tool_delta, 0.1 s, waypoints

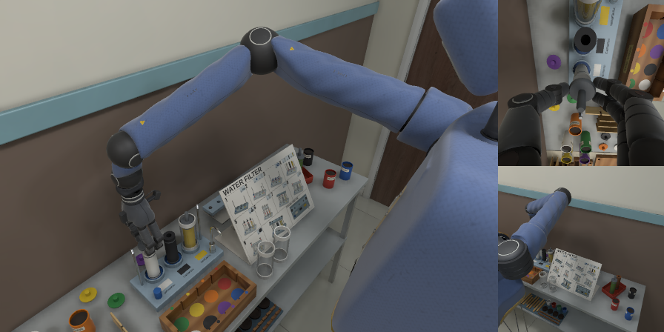R -308 777 673, 0 100 0, 76 0 -65, 40, tips 0 -31 176, 15 30 177, -15 31 178. Base. Camera 1822, 1 58 81, 100 -2 0

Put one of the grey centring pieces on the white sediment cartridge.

R504500505500499500486t500508498i500496499m500493498 B500500499
